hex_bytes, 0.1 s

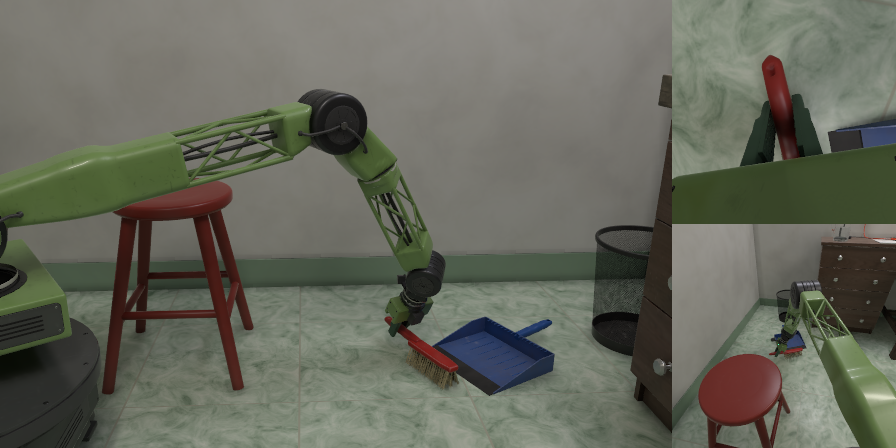R 159 782 1478, -24 88 41, 86 0 51, 21. Base. Camera 824, 0 31 95, 100 0 0

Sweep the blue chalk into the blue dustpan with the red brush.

7FF8667FD800800800FF8800800800
